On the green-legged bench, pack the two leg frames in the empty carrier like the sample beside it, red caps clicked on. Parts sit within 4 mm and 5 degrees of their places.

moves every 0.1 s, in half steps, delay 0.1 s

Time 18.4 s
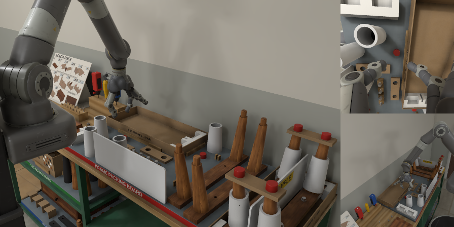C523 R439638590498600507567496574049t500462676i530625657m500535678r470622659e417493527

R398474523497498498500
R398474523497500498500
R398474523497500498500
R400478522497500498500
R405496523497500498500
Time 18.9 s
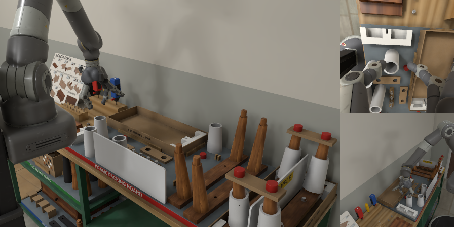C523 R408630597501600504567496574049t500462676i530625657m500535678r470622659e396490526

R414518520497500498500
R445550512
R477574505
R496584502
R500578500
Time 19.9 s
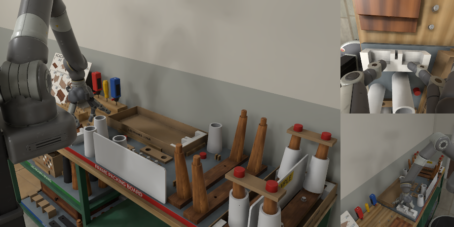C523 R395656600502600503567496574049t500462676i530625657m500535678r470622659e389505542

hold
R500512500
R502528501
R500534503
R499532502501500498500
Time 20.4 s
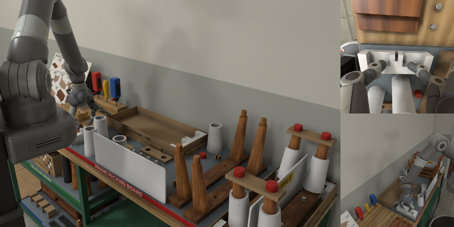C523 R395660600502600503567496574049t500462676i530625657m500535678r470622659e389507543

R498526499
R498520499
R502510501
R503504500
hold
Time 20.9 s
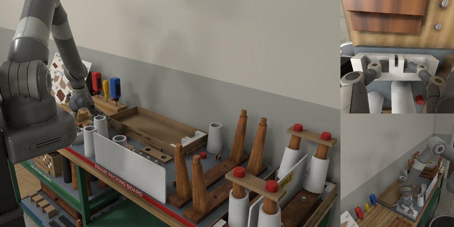C523 R395665600503600503567496574049t500462676i530625657m500535678r470622659e388512546

hold
Rt500505500m500495500r500502498
Rt500513500m500487500
Rt500513500
Rt500505499i500499501m500494499
Rt500508497i500496504m500488496r500499500
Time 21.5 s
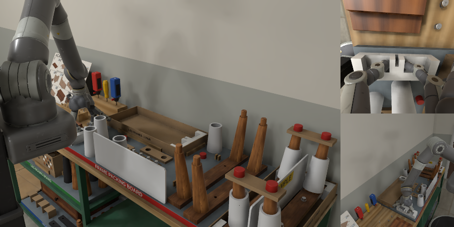C523 R395665600503600503567495574031t500472677i530625657m500526679r470621660e388512546

Rt500512495i500493506m500480492r500496503
Rt500514495i500492507m500479492r500493505
Rt500514496i500492506r500495504
Ri500492506r500497502
Ri500492506r500499501
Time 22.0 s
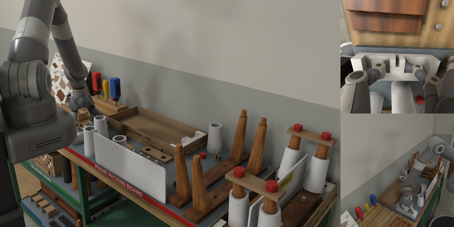C523 R395665600503600503567495574028t500473676i530615665m500525678r470610669e388512546

Ri500492505
Ri500503498r500503498
Ri500505497
Ri500506495r500503498
Ri500503497r500503498
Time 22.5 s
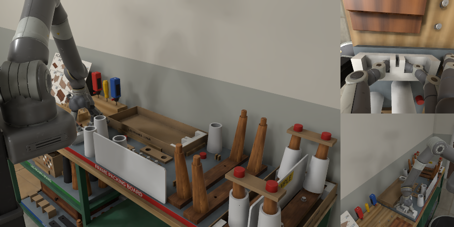C523 R395665600503600503567495574028t500473676i530613667m500525678r470612668e388512546

Ri500506495r500503498
Ri500508494r500503498
Ri500508494r500503498
hold
hold
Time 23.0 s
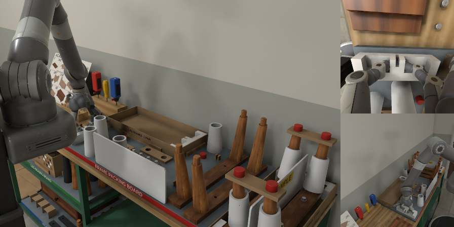C523 R395665600503600503567495574028t500473676i530622659m500525678r470615665e388512546

hold
R500478500
R500454500
R498430499
R501414498
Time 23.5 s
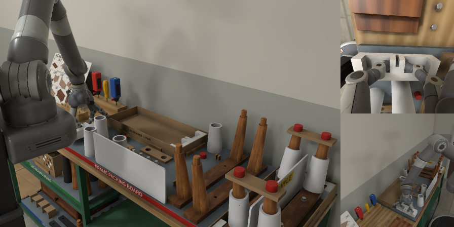C523 R394656600503600504567495574028t500473676i530623658m500525678r470616664e388506542

R503400500
R503398502497494500500
R512406511497474500500
R525422523497452500500
R533452529497440500500
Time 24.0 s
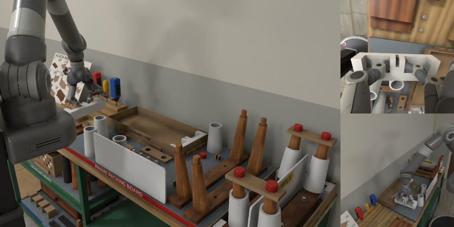C523 R397630603502600504551496586028t500473676i530623658m500525678r470616664e393493529

R535482530497436500500
R533498529498438499500
R532504528498442499500e528516520
R529510525497446500500
R529512525500448500500
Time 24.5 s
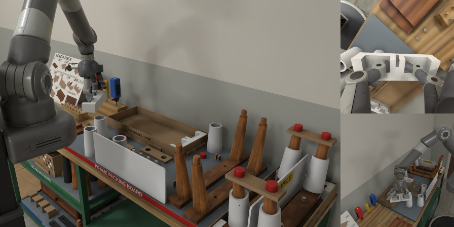C523 R406629610501600502500498600028t500473676i530623658m500525678r470616664e401495532

R527512521500452500500
R525510520500454500500
R524510522500454500500
R525510523498452499500
R528512523498448499500
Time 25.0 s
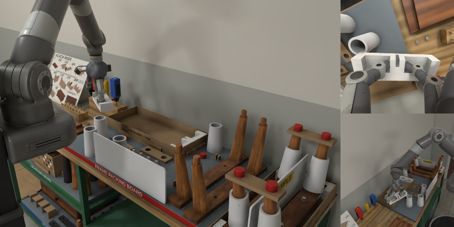C523 R413632617500600501451499587028t500473676i530623658m500525678r470616664e411502538

R533514526500442500500
R535514530501434498500
R538516532501428498500
R539518535500426497500
R540518536500424497500
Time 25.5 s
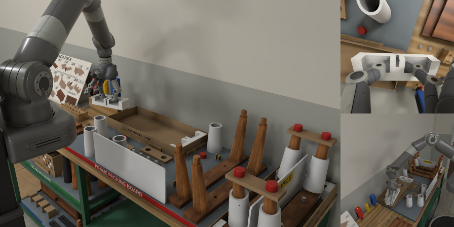C523 R423636625501600501408501539028t500473676i530623658m500525678r470616664e421511543

R540516533501424498500
R538516532501426498500
R540516533501426498500
R540518533500426497500
R537516531501432498500
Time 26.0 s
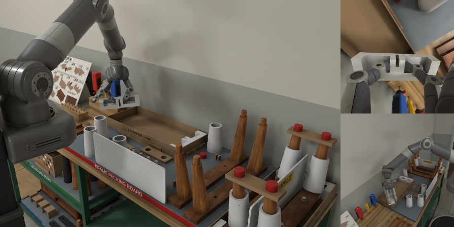C523 R434641635502600501405502468028t500473676i530623658m500525678r470616664e431524548

R532514528501438498500
R527514524502446497500
R522518521501456498500
R517528514501470498500
R511534508501482498500
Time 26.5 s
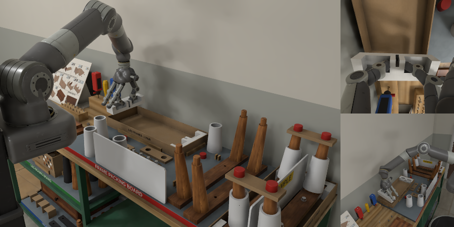C523 R441647641502600502430503429028t500473676i530623658m500525678r470616664e435534551

R503522502
R500506500500498500500
hold
hold
R499510502502500501500
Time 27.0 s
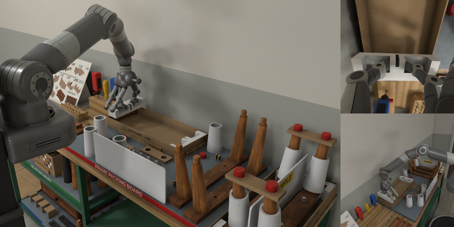C523 R442650641502600502433503426028t500473676i530623658m500525678r470616664e435537551

R499520502502498501500
R497520498500498503500
R496514495
R498512496498500503500
R498512499494500505500
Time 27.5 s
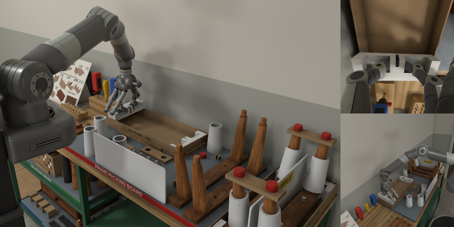C523 R441654641500600502433502426028t500473676i530623658m500525678r470616664e436539552

R500520503494500505500
R502526504494500505500
R499530504
R498532506
R498530503
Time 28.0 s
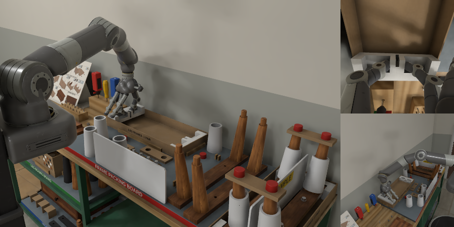C523 R441661642496600497433495426028t500473676i530623658m500525678r470616664e435550555

R499522502
R500512500
R500502500
hold
hold
Rt500510497i500502498m500484495r500502498
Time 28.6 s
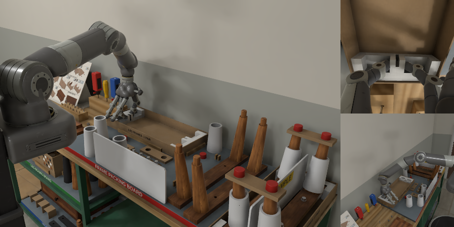C523 R441664642496600498433496426028t500473676i530623658m500525678r470616664e435552556

Rt500503499i500501499m500495498r500501499
Rt500499500i500499500m500501500r500500501
Rt500498500m500502500
Rt500497500i500501499m500503500
Rt500496500m500504500
Rt500492500i500505495m500508500r500505496
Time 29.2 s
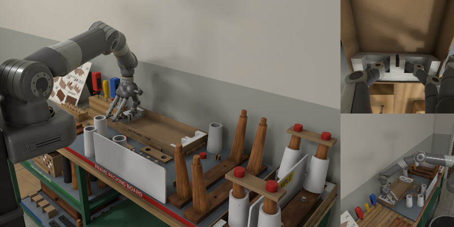C523 R441664642496600498433496426034t500470676i530619662m500527678r470616665e435552555

R500500500m500506500
Ri500505496r500505495
Rt500498500r500505495
Rr500505496
Ri500504496r500503497
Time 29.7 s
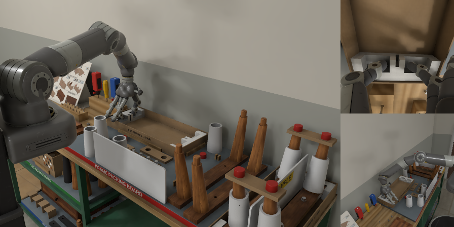C523 R441665642496600498433496426048t500463676i530621660m500534678r470618663e435552556

Rr500503497
R500502500i500503497r500505496
R500500500i500505496r500505496
R500488500
R500474500i500502498r500504496
